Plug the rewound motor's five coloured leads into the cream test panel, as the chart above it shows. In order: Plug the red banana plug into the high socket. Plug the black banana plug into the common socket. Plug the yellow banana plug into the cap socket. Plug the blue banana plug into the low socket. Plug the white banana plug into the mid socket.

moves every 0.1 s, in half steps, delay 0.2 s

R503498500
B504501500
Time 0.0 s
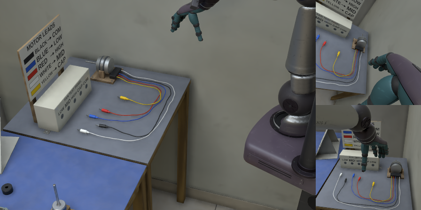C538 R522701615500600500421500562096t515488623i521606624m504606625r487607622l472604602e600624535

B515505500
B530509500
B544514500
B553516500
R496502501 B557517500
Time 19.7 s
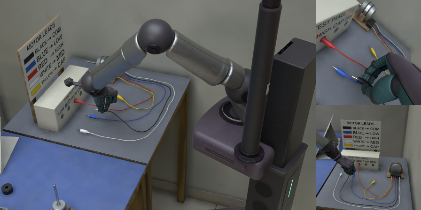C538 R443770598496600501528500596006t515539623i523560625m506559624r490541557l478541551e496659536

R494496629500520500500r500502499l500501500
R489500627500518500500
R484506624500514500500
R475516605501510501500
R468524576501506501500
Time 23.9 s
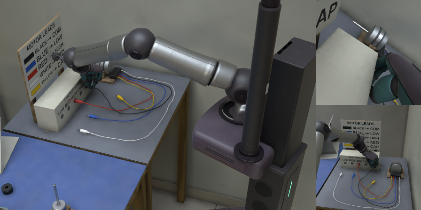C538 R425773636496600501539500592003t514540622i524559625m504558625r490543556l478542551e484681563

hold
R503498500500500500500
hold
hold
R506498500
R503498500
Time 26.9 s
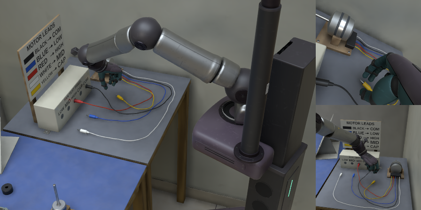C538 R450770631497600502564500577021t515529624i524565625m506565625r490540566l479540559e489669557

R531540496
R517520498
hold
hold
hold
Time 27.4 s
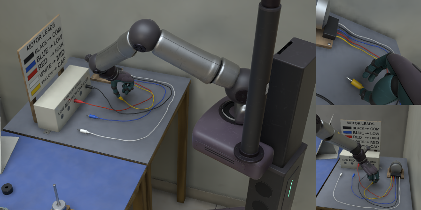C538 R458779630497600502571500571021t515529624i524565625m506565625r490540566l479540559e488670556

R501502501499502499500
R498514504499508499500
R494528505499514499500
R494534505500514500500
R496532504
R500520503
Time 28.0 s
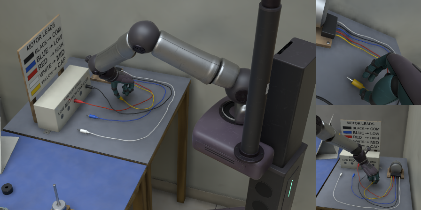C538 R458782630498600502574500567021t515529624i524565625m506565625r490540566l479540559e486675558

hold
hold
Rt501502500i500499500
Rt501506499i500497500m500498500r500500498l500500499
Rt501510498i499495499m500496499r500500497l500500497
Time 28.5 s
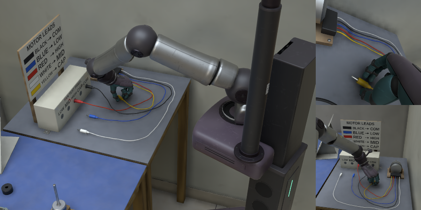C538 R457785630498600502576500565021t515529624i524565625m506565625r490540566l479540559e486677559

Rt502515496i499493498m500493498
R501502499t502515495i499491497m500492497r500500497
Rt501512496i499491498r500500497l501501498
Ri499491497m500494498l501501498
Rr500500497l500501498
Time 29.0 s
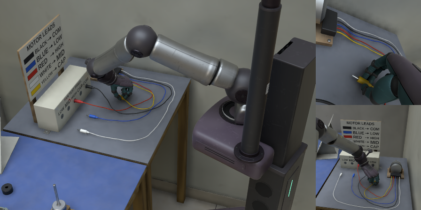C538 R457785631498600503576500565007t516539622i523561625m506560623r490540562l479540556e486677559

Rt501512496i499491497l500500498
Rr500501497l500500498
Rm499494498l500500498
R501486499
R501458499t502513495i499491497r499501499l500501499
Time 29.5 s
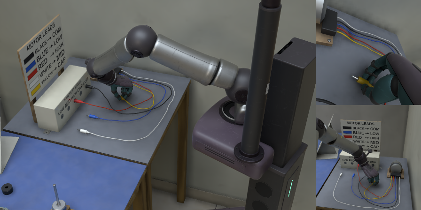C538 R457785631498600502576500565006t515539622i523560625m506559624r491541558l479541553e486677559

R493430495500492500500
R479410489500478500500
R455420476500464500500r500501499l500501499
R430444463500456500500
R412474455500452500500
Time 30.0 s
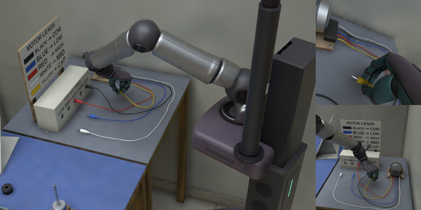C538 R454773629498600502569500572006t516538622i524560625m506559624r490542557l478542551e489669555

R401496454500450500500
R404512464500458500500
R417524482
R441526494
R467518499
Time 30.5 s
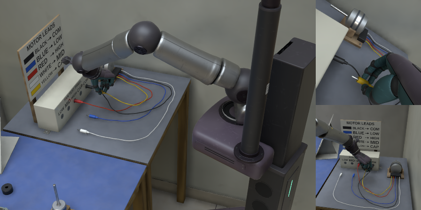C538 R435771621498600501545500590006t516538622i524560624m506559624r490542556l478542551e487671551

R487508501
hold
hold
hold
R490498501500496503500
R480498502500494503500
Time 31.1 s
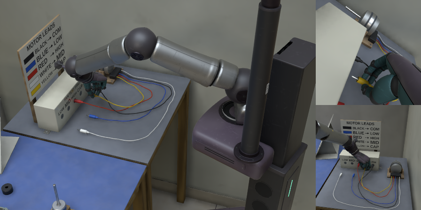C538 R431774621498600501543500590006t516538622i524560624m506559624r490542556l478542551e486675552

R474498504
R474500507
R478498509
R481498509
R488498505
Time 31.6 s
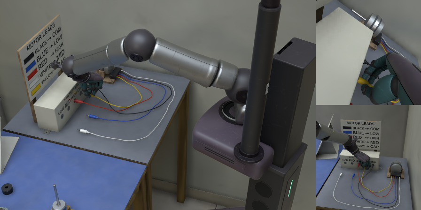C538 R426774622497600501541500591006t516538622i524560624m506559624r490542556l478542551e484678554

hold
hold
hold
R494496502t503518493i498489497m500491497r500501500l500499500
R486496505t505527486i497484494m500486493
R477496504t505529486i497483494
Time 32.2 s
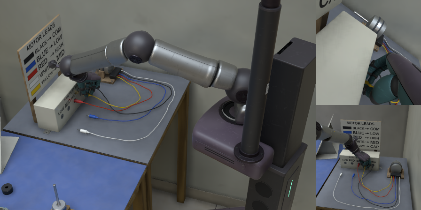C538 R424774623496600501541500591006t515538622i524560624m506559624r490542556l478542551e484680555

R473496503t505530485i497482493m499486493
R472496501
R470496500
R475498498i496482492m499485492
hold
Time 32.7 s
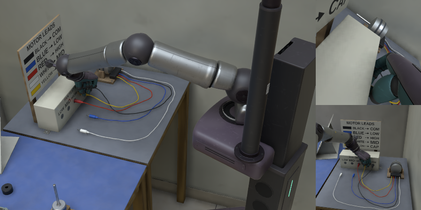C538 R421773623498600501542500591004t514540622i524559625m506558624r490543556l478541551e483684557

hold
hold
hold
R492498497
R502498496
R507498496
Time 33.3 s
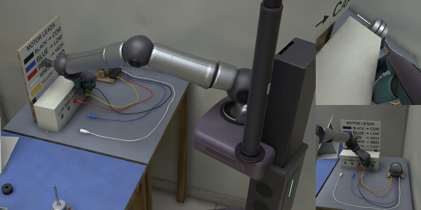C538 R420773624498600501542500591003t511540622i523559625m503558624r490543556l478541551e482685557

R509498495
R509498495t506525487i498484493m502487493
Rt504521490i498487495m502490495
Rt503516493i498489496m502493497r500500501l501500501
Rt501512496i498491497m500494498r500499502l501500502
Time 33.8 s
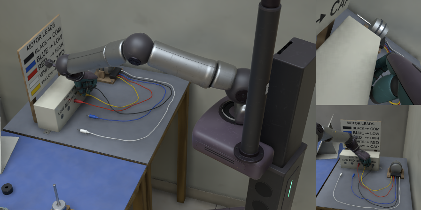C538 R421773623497600501541500591003t514540622i524559625m505558624r490543556l478541551e483682556

hold
Rt501512495r500499502l501499502
Rt500507497i499495498m500496498r499500500l500499500
Rt500500499i500499500m501500500r500501499l500500499
Rt500498500i500502500m500502500
Rt500496500i500504500m500504500
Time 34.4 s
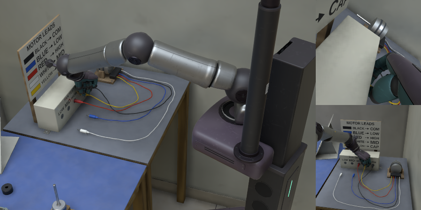C538 R421773623496600501541500591006t514539623i524560626m506559625r490542558l478541553e483681556

Rt500493501i500505500m500506500r500499502l500500502
Rt500492501i500505499l501498503
Ri500502500m500502500r500497504l501498505
Ri500499500r500498504
Rt501498501i500499500r500498504l500500504
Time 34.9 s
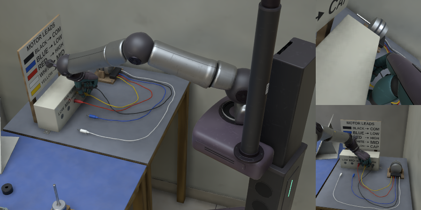C538 R422773623496600501541500591020t514531624i524566625m506565625r490541560l479539555e483681556

Ri500499500r500500502
R510490494r500500502l500500502
R522472480500498500500r500500502
R535464453500496500500r500500502e522440465
R543472416500492500500e530428444
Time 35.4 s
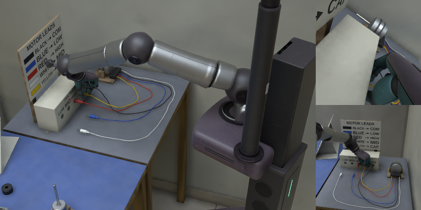C538 R423772622496600501541500591022t515529624i524565625m506565625r490540565l479539559e484679555

R549494390500490500500e530436425
R549516377500490500500e526452418
R544536399500492500500
R533556441
R521556479
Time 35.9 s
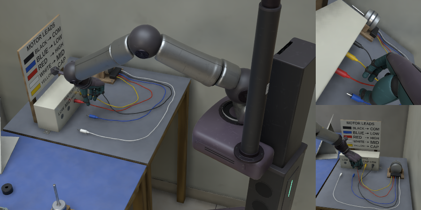C538 R431771602496600501535500594022t515529624i524565625m506565625r490540566l479539559e490667541

R511540498
hold
hold
hold
R503498500
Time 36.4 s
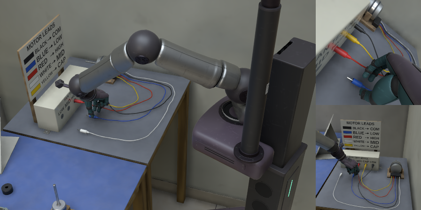C538 R434779599496600501534500594021t515529624i524565625m506565625r490540566l479539559e488670539

R503500500
R501512504500496500500
R498526507501494499500
R497532508
R497530505500496500500
R498518504
R501510501
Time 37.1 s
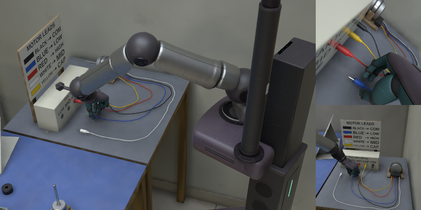C538 R433783600497600501532500595021t515529624i524565625m506565625r490540566l479539559e486673539

R503502500500500500500
hold
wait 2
Rt500505500i500495500m500496500
hold
R503502500t500505500i500495500m500496500
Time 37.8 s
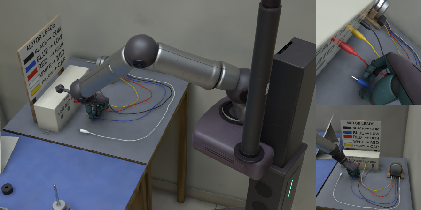C538 R433784601497600501532500595021t515529624i524565625m506565625r490540566l479539559e486674540

Rt500507500i500494500m500496501
Ri500495500m500496500
Rt500507499i500494500m500495500
Rt500504499i500499500m500494500
hold
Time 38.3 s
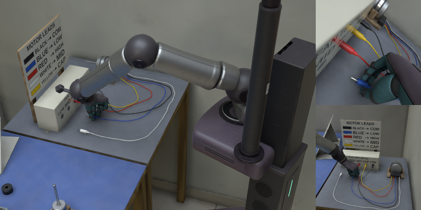C538 R433784600497600501531500595010t515532626i524557626m506558625r490540566l479539559e486674540

Rt501507498i499496499m500499499
Rt502515495i498492497m500496497r500501498l500500499
Rt502523492i498488496m499493495r500500497l501500497
Rt503524491i498488495m499491495
Rr500500497
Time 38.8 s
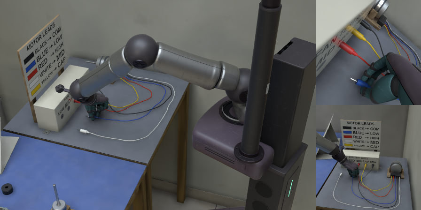C538 R433784601497600501532500595007t515534625i524556626m506555625r490540565l479539559e486674540

Rm500492496r500500497l501500498
Rl500500498
Rr500500497l500500498
R503492500l500500498
R503472500
R502444496500502500500r499501498l500501498
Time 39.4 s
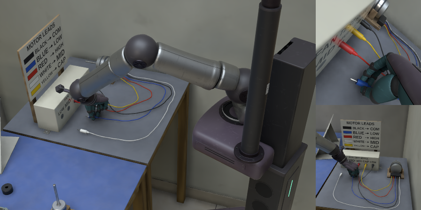C538 R433784601497600501532500595006t515534625i525555626m506555624r491540560l479539554e486674540

R497416487500506500500
R485414465500510500500
R470434439500512500500r500501499l500501499
R455464419500514500500
R444492413500514500500
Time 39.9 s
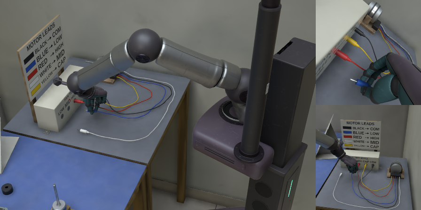C538 R431772598497600501535500594006t514535625i525555626m506555625r490540557l479540552e490668537

R442510431500512500500r500501499l500501499
R447522459
R463524485
R480516499r500502499
hold
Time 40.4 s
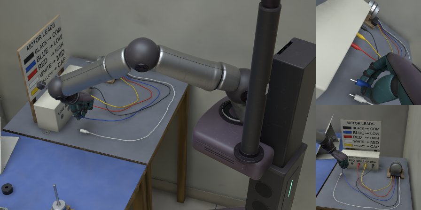C538 R420772584497600502542500591006t514535625i525555626m506555625r490542556l478542551e486677534

hold
hold
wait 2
R490498506500504500500
R479498513499506501500
R472498514499506501500
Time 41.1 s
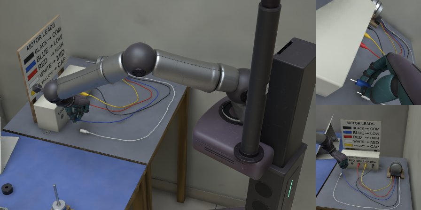C538 R418774584497600501542500591006t514535625i525555626m506555625r490544555l478542551e485679535

R475498514
R478498509
R483498507
hold
hold
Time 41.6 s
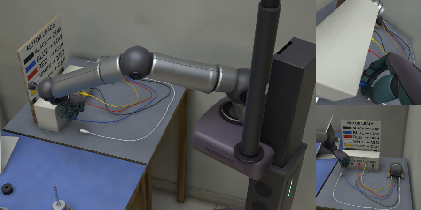C538 R413773586497600501545501589006t514535625i525555626m506555625r490544555l478542551e482684539

hold
hold
R492498499t505527490i496487495m499489495
R483496499t507536483i495482492m498484491r499500501
R473496500501500501500t507537482i495481492
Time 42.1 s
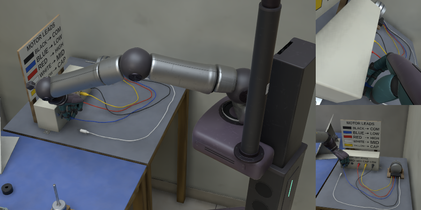C538 R412774587497600501545500589005t513535624i525555626m507556625r490544555l478542551e482685539

R469496501i494480491m497483490
R466496501m495483490
R465498499t506537481m496484491r500500499
hold
hold
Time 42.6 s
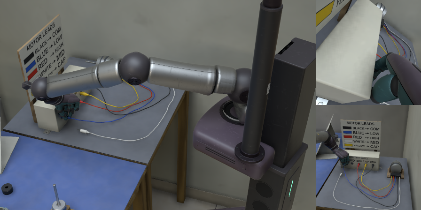C538 R408773587498600502546499589004t512537624i526555626m505556625r489543556l478542551e480692542

hold
R483500496
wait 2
R493498495
R503498495
R509498495
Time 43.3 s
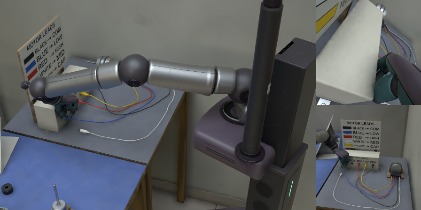C538 R408773588498600502547499588003t509537624i526555626m501555625r490543556l478542551e480693542

R510498494
R510498494
hold
hold
Rt508536483i493482492m504486493
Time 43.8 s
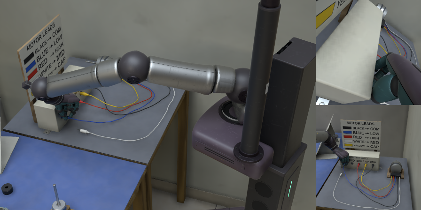C538 R409773587497600502546500589003t512536624i527554626m501554624r490543556l478542551e481688541

hold
Rt507537481i492481491m503485492
R503498500t506534484i490484493m503487493
Rt505529488i493485494m501488495r500500501l501500501
Rt502524491i499486495m497490496r500499501
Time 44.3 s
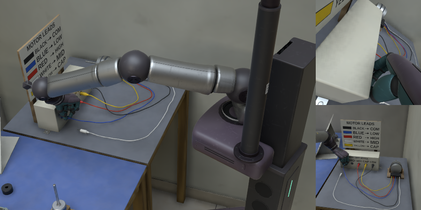C538 R410773587497600502546500589003t515537625i522555626m508554625r490543556l478542551e481688540

Rt502525490i499485494m497490495r500499502l501499502
Rt502520492i498488495m499492496
R500500500t502515495i499491497m500496498r500499502l500499502
Rt501510497i500494498m500498499
Rt500504499i500498499m500499499r500499500l501500500
Rt500499500i499501500m500501500r500501499l500501499
Rt500498500i499503500m500503500
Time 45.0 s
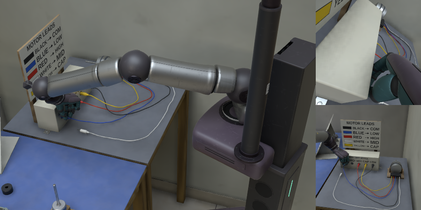C538 R409773587497600502546500589005t514535625i524555626m507555625r490541559l479541553e481688541

Rt501496500i500504500m500505500
Rt501492499i500513500m500511500r500499503l500500502
Rt501494499i500510499m500512500r500498504l501498505
Rt500497499i500505499m500506500r500499503
Rr500500502l500500503
Rt500501500i500498500m500498501r500500502l500500502
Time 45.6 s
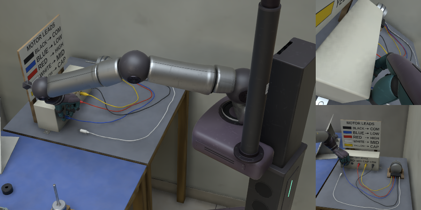C538 R409773587497600502545500589024t515527624i523567626m507566625r490541561l478540556e481688541

hold
Rr500500502
R506496500r500500502l501500501
R516484494
R531470483500498500500
R553468464500494500500r500499501l500499501
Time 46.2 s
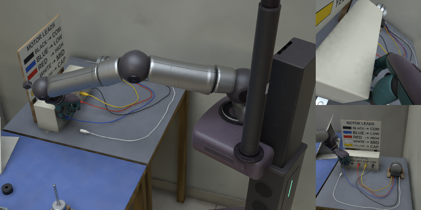C538 R410773587497600501545500589022t515528624i523565625m506565626r490541565l479540559e481687540

R573480446500488500500
R583508443500484500500
R584532450500484500500
R564550473500488500500
R542554493
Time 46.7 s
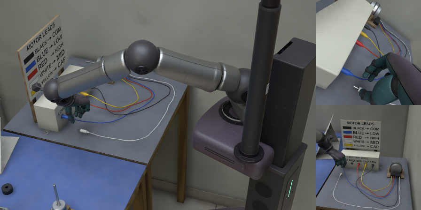C538 R422771578496600501538500592022t515528624i523565625m506565626r490540566l479539560e488672530

R521542506
hold
hold
hold
hold
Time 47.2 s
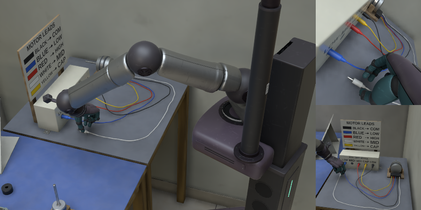C538 R427779577496600501536500593022t515528624i523565625m506565626r490540566l479539560e489673528

hold
hold
hold
R500498500
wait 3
R504506504t500503500i500498500m500497500
R504516507499502499500t500506499i500497499m500496499l500500499
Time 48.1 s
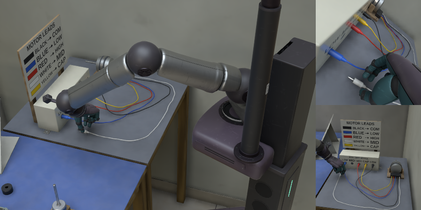C538 R427779577496600501536500593022t515528624i523565625m506565626r490540566l479539560e489673528

R504520507t500502500i500498500m500498500l501500500
R502520506t500507498i500496499m500496498r500500499l500501499
R500520503t500499500i500500501m500501500r500500501l501500500
R500520503m500501500
R501516501i500502500r500500501
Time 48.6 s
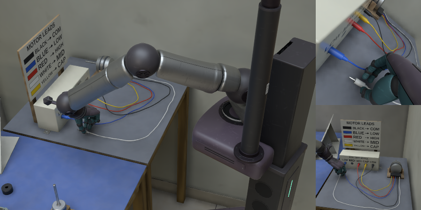C538 R427783578497600501536500593012t515534623i523561625m506561624r490540565l479539559e487676529

R501508501t500498501
hold
hold
Rt500504500i500496500m500496500
hold
Rt500505500m500496500
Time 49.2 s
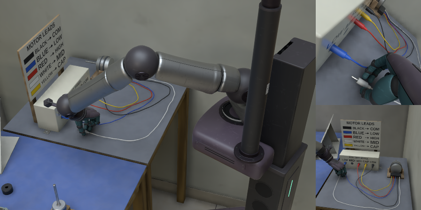C538 R427784578497600501536501593016t515532624i523563625m506562625r490540566l479539560e486677529

Rt500505500i500496500m500496500
Rt500506499i500496500m500496500
Rt501501499i500501500m500495500
Rt501508498i500498499m500498499r500500499
Rt502516495i499494498m499495497r500500497l500500498
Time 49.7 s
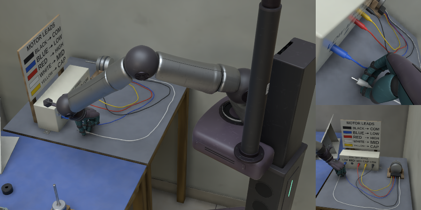C538 R427784578497600500536501593009t514534625i524558626m507557625r490540566l479539560e486677529

Rt502523492i498490497m499492496l500500497
Rt502523492m499491496r500500497
Rr500500497l501500497
Rr500500497
Rr500500497l501501498
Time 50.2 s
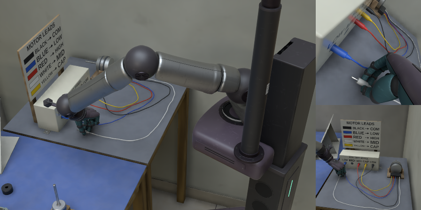C538 R427784578497600500536501593006t515536624i523558625m506556625r490540563l479539557e486677529

Rr500500497l500500498
R506498500
R506478500r500501497l500500498
R504450504
R502420520501504501500
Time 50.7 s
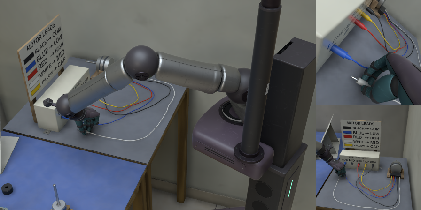C538 R427784578497600500536501593006t515537624i523558626m506556625r490540559l479539553e487677529

R503406543501508501500i498489496r499501499l500501499
R501430574500510500500
R494466596500512500500
R482504588r500501499l500501499
R472522565
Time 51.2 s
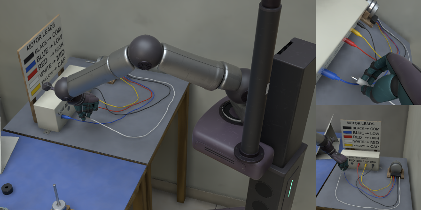C538 R427770588497600501541500591006t514537624i523558626m506556625r490541557l479540552e489670534

R477522534500502500500
hold
hold
hold
hold
